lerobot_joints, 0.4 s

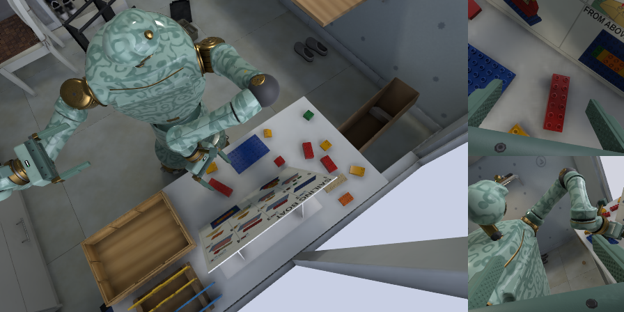R joints 75 52 -8 109 -62 101 -48, 428 -209 355, -26 96 -11, 94 22 -27, 110. L joints 134 21 -108 118 -141 120 94, 541 131 91, 42 39 -82, 66 -75 -1, 105. Torso joints 114. Base. Camera 835 153 942, -37 5 -93, 30 95 -7
{"right_j1.pos": 75.5, "right_j2.pos": 52.0, "right_j3.pos": -7.9, "right_j4.pos": 109.1, "right_j5.pos": -61.5, "right_j6.pos": 100.5, "right_j7.pos": -48.1, "right_grip.pos": 100, "left_j1.pos": 134.1, "left_j2.pos": 20.9, "left_j3.pos": -108.3, "left_j4.pos": 118.4, "left_j5.pos": -140.8, "left_j6.pos": 120.2, "left_j7.pos": 94.5, "left_grip.pos": 95, "t1.pos": 113.6, "forward.pos": 0.0, "left.pos": 0.0, "turn_left.pos": 0.0}

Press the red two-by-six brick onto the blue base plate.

{"right_j1.pos": 75.4, "right_j2.pos": 52.0, "right_j3.pos": -7.9, "right_j4.pos": 109.1, "right_j5.pos": -61.5, "right_j6.pos": 100.6, "right_j7.pos": -48.2, "right_grip.pos": 100, "left_j1.pos": 132.9, "left_j2.pos": 19.3, "left_j3.pos": -109.1, "left_j4.pos": 113.6, "left_j5.pos": -141.4, "left_j6.pos": 118.5, "left_j7.pos": 92.8, "left_grip.pos": 54, "t1.pos": 113.6, "forward.pos": 0.0, "left.pos": 0.0, "turn_left.pos": 0.0}
